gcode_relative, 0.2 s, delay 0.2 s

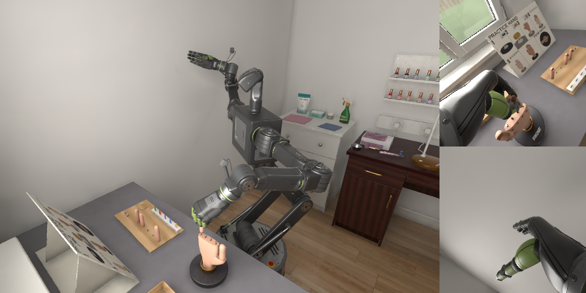R 273 -278 673, 88 39 27, 37 -92 14, 96, tips 15 -12 123, 21 106 124, 4 106 125, -13 107 122, -28 104 102. L 417 526 219, 9 -26 -96, -99 -15 -5, 2, tips 16 -34 124, 17 -58 125, 7 -45 63, -10 -43 56, -22 -42 51. Base. Camera 536 1161 789, -25 -87 -42, -96 27 1

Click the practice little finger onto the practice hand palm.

T2 G91 G1 X1.0 Y-1.3 Z0.1 A0.0 B0.0 C0.0 S0.0
